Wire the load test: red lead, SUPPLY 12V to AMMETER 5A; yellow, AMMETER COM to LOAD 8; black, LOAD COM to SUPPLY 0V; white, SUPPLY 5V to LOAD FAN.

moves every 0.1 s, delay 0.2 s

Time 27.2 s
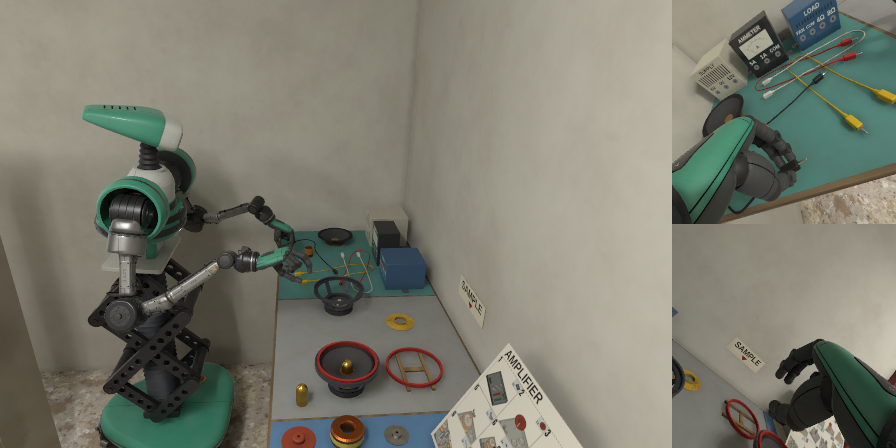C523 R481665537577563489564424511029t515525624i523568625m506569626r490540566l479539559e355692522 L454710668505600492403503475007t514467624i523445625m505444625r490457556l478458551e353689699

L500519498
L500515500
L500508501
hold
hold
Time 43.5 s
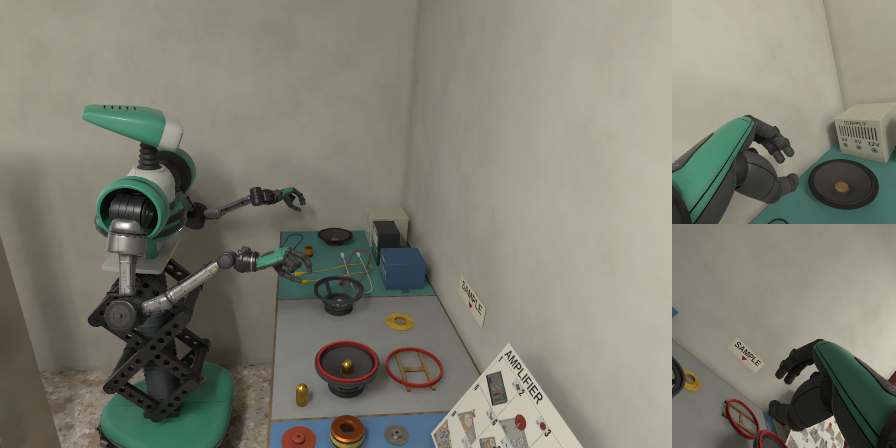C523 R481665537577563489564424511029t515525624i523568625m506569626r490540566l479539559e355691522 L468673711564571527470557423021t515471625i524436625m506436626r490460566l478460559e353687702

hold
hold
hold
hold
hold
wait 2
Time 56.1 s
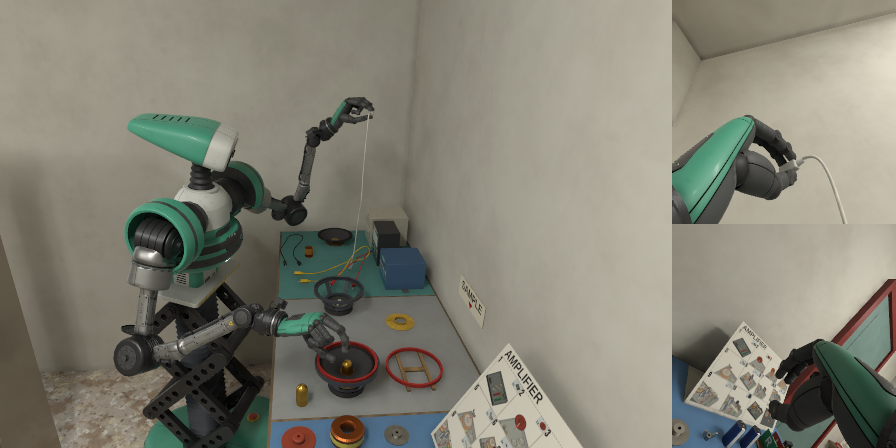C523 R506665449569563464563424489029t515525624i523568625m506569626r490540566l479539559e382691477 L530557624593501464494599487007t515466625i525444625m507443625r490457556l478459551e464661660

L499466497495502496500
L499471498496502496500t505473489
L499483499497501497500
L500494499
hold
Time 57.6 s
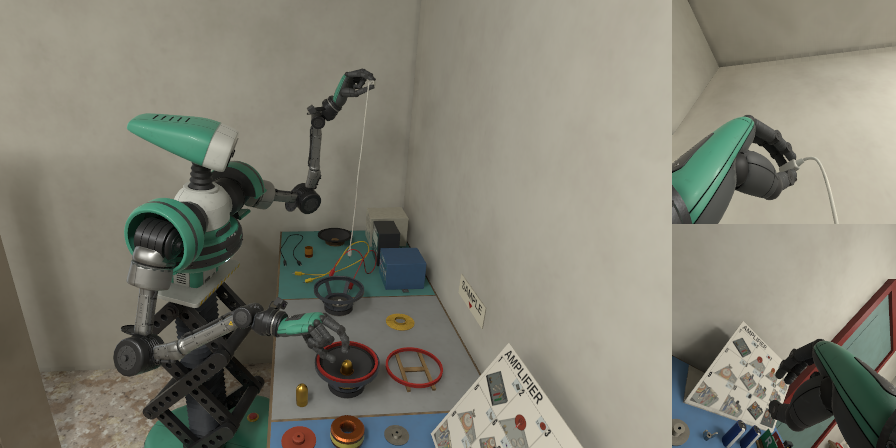C523 R506665449569563464563424489029t515525624i523568625m506569626r490540566l479539559e382691477 L530536622591487460502597475007t515466625i525444625m507443625r490457556l478459551e476648656

hold
L499499500
L500497501
L501487506
L503476510
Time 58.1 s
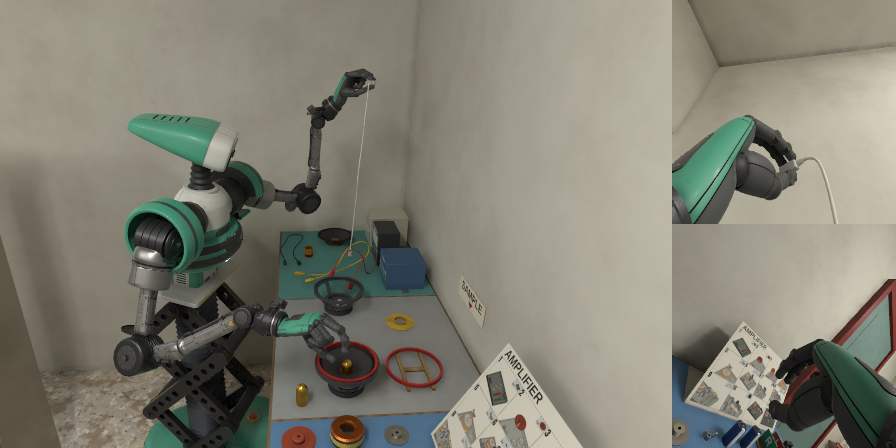C523 R506665449569563464563424489029t515525624i523568625m506569626r490540566l479539559e382691477 L530536622591487460502597475007t515466625i525444625m507443625r490457556l478459551e476648656

L503469513
L503468514
L503467514
L503467514
L503467514
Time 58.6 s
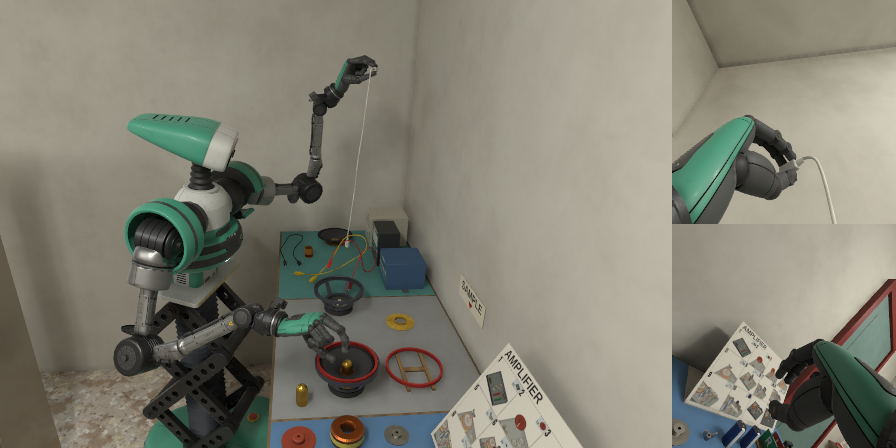C523 R506665449569563464563423489029t515525624i523568625m506569626r490540566l479539559e382691477 L532524627591487460502597475007t515466625i525444625m507443625r490457556l478459551e477637658

L503469513
L503471512
L502476510
L501485505
hold
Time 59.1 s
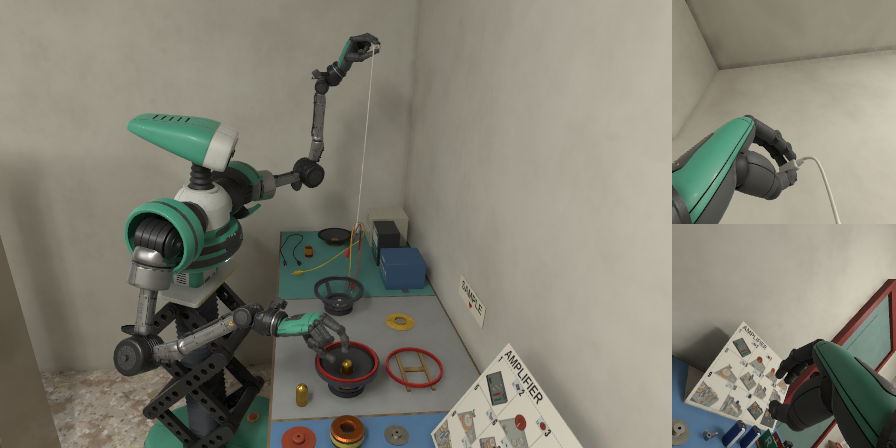C523 R506665449569563464563423489029t515525624i523568625m506569626r490540566l479539559e382691477 L533508634591488460502597474007t515466625i525444625m507443625r490457556l478459551e479622658

L500499500500500500500
L500500501
hold
hold
hold
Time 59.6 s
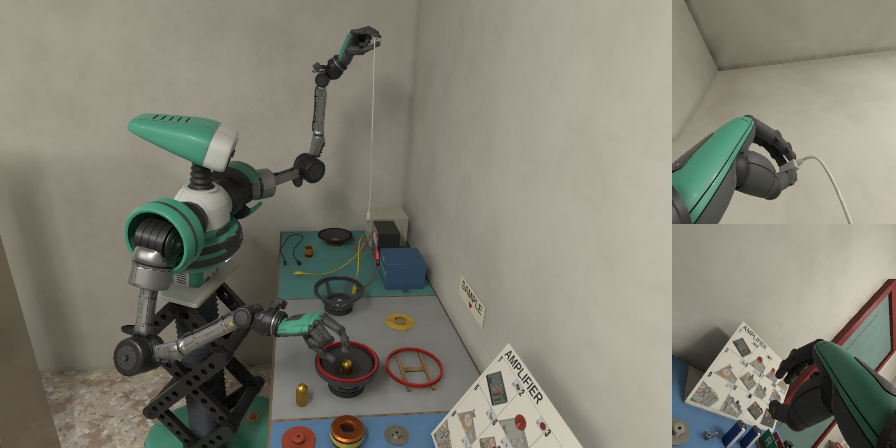C523 R506665449569563464563424489029t515525624i523568625m506569626r490540566l479539559e382691477 L534505636591488460502597475007t515466625i525444625m507444625r490457556l478459551e479618657

hold
hold
hold
hold
hold
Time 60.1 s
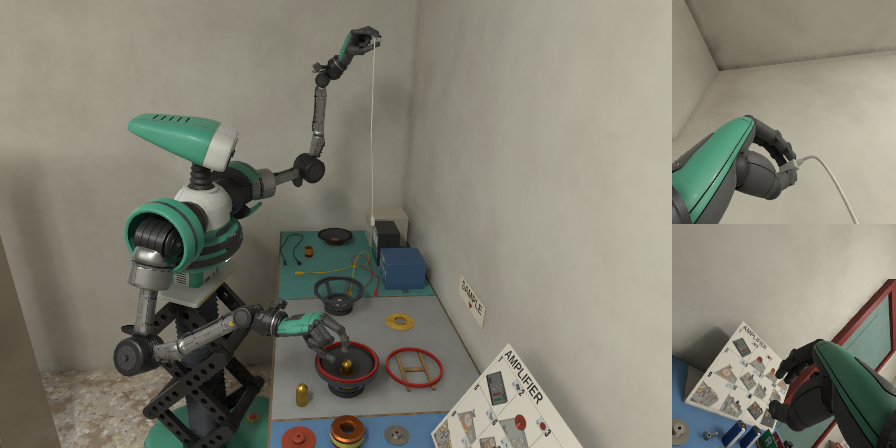C523 R506665449569563464563424489029t515525624i523568625m506569626r490540566l479539559e382691477 L534505636591488460502597474007t515466625i525444625m507444625r490457556l478459551e479618657

hold
Lt506473489
hold
hold
hold
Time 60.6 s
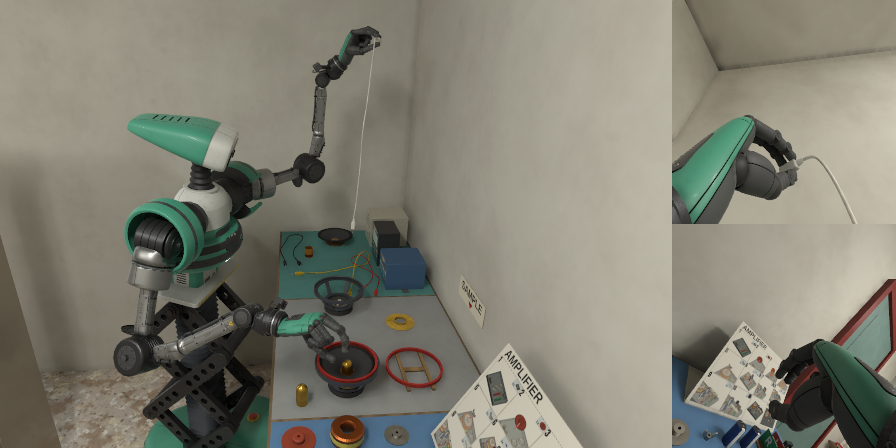C523 R506665449569563464563424489029t515525624i523568625m506569626r490540566l479539559e382691477 L534505636591488460502597474007t515466625i525444625m507444625r490457556l478459551e479618657

hold
hold
hold
hold
hold
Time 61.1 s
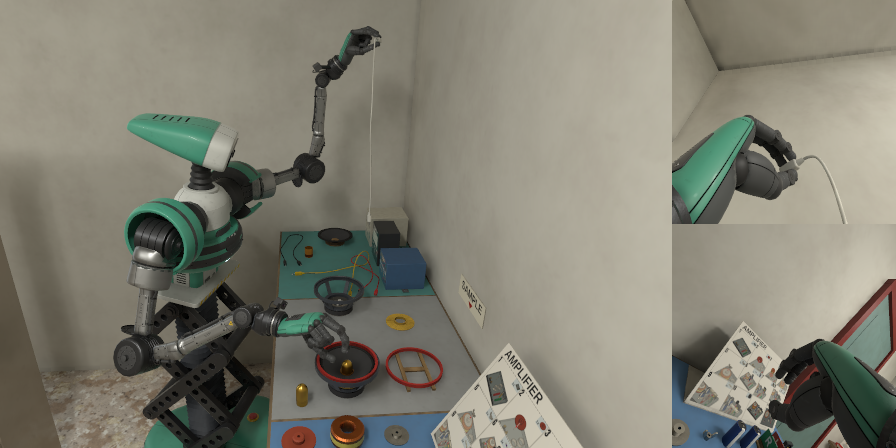C523 R506665449569563464563424489029t515525624i523568625m506569626r490540566l479539559e382691477 L534505636591488460502597474007t516466625i525444625m507444625r490457556l478459551e479618657

hold
hold
hold
hold
hold
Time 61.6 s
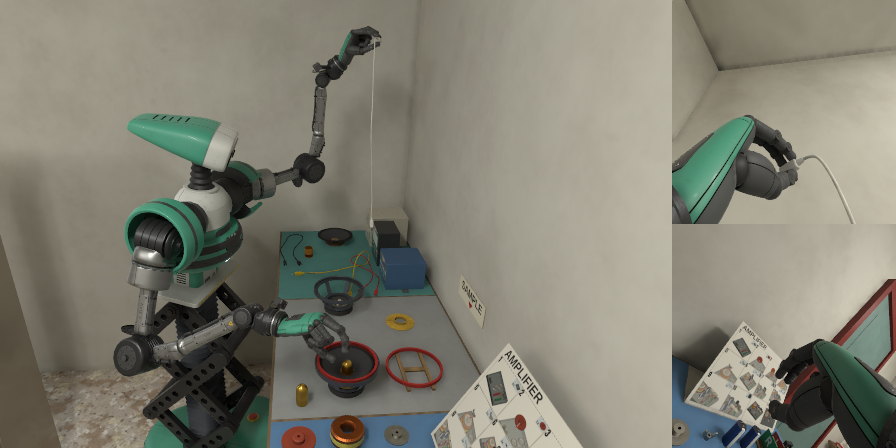C523 R506665449569563464563424489029t515525624i523568625m506569626r490540566l479539559e382691477 L534505636591488460502597474007t516466625i525444625m507444625r490457556l478459551e479618657

hold
hold
Lt504473489
hold
hold
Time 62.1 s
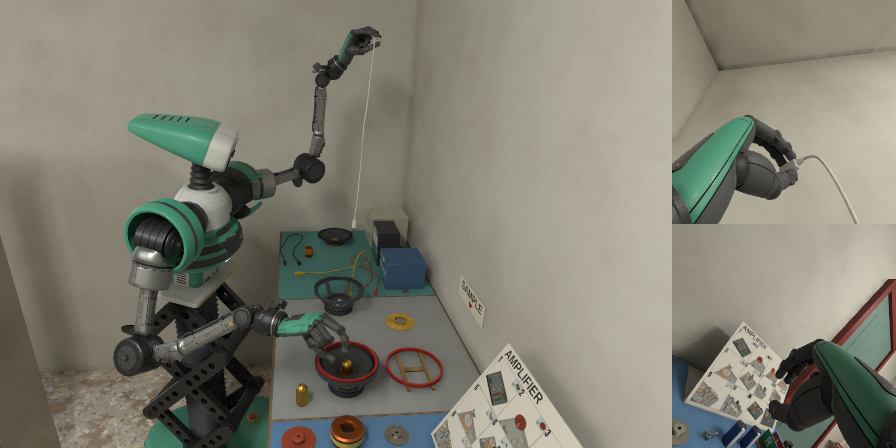C523 R506665449569563464563424489029t515525624i523568625m506569626r490540566l479539559e382691477 L534505636591488460502597474007t516466625i525444625m507444625r490457556l478459551e479618657

hold
hold
hold
hold
hold
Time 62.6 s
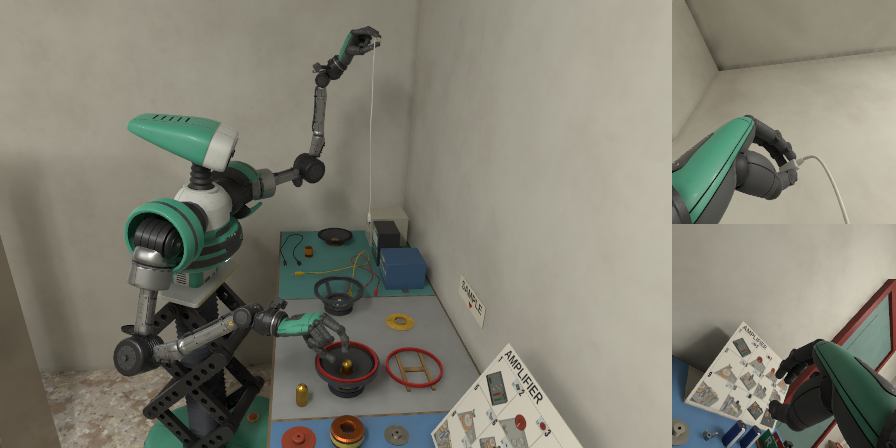C523 R506665449569563464563424489029t515525624i523568625m506569626r490540566l479539559e382691477 L534505636591488460502597474007t516466625i525444625m507444625r490457556l478459551e479618657

hold
hold
hold
hold
hold
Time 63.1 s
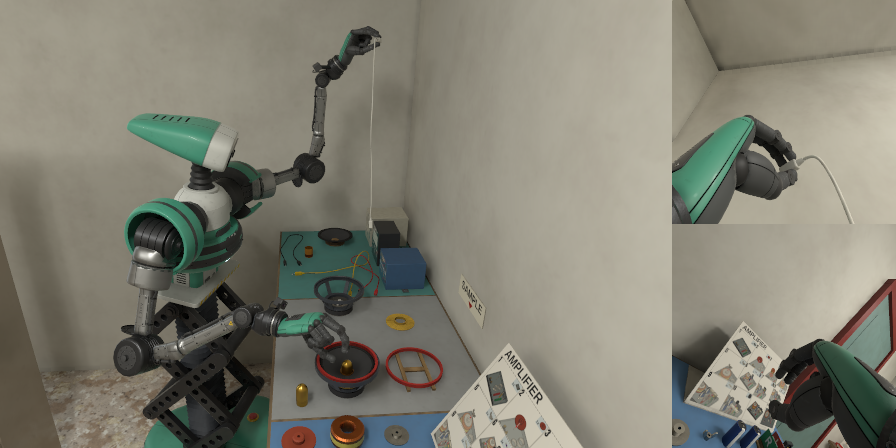C523 R506665449569563464563424489029t515525624i523568625m506569626r490540566l479539559e382691477 L534505636591488460502597474007t516466625i525444625m507444625r490457556l478459551e479618657

hold
hold
hold
hold
L501503489507497500500
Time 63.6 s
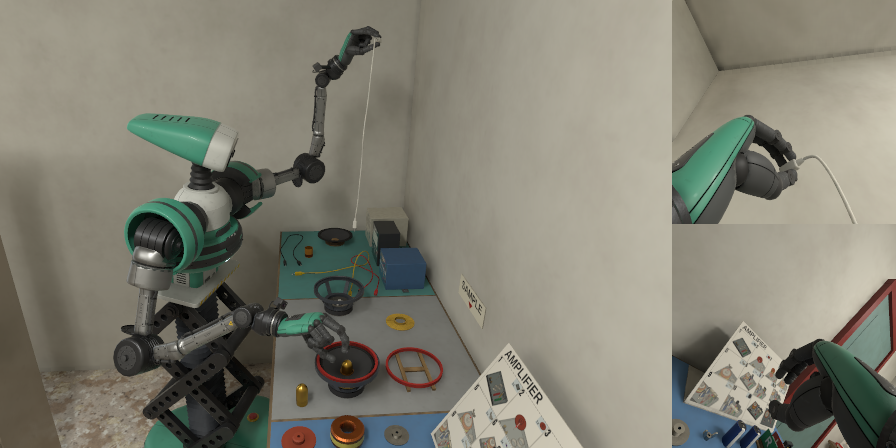C523 R506665449569563464563424489029t515525624i523568625m506569626r490540566l479539559e382691477 L534505636591488460502597474007t516466625i525444625m507444625r490457556l478459551e479618657

L503508477513493500500
L505511467518490500500
L506514461521490500500
L507518456523490500500
L508522452524490501500
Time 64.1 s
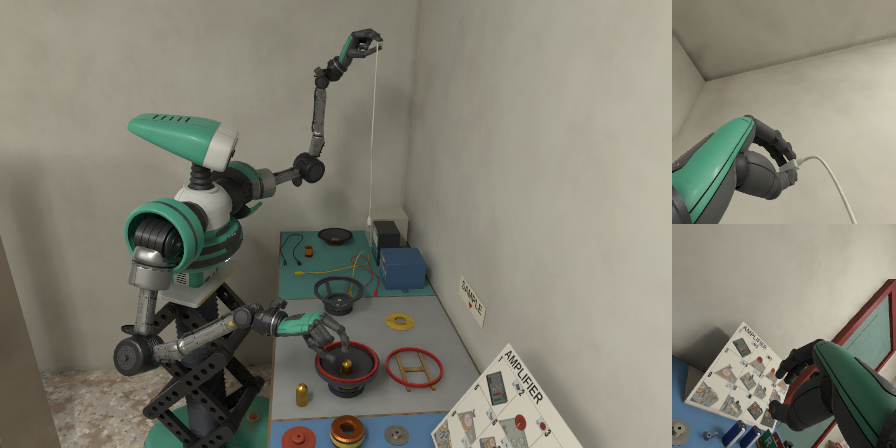C523 R506665449569563464563424489029t515525624i523568625m506569626r490540566l479539559e382691477 L535508628594493467504599490007t516466625i525444625m507444625r490457556l478459551e479618657

L508525450522492501500
L509526451519495501500
L510528452515498502500
L511528453511501503500
L512528454506505506500t503473489i496513494m498512494
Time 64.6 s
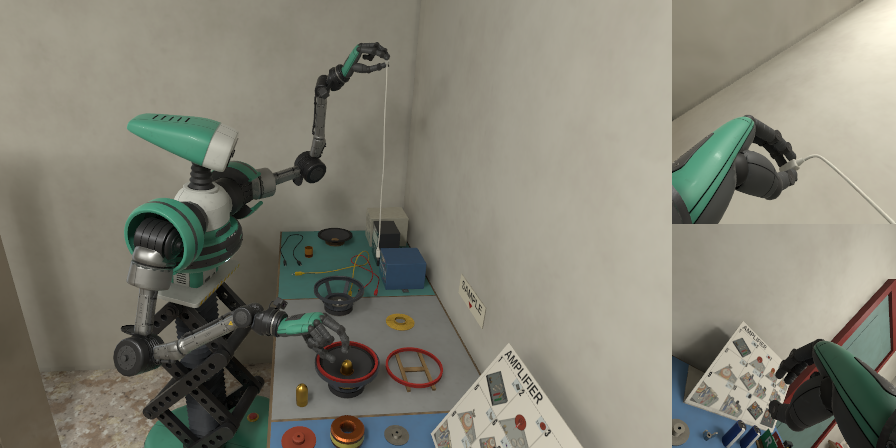C523 R506665449569563464563424489029t515525624i523568625m506569626r490540566l479539559e382691477 L539518607598504481501596526007t516466625i525444625m507444625r490457556l478459551e481617655

L512529456503508509500
L512530458502509511500e507504489
L511533461502510513500
L507537466505509514500
L502542470509507514500
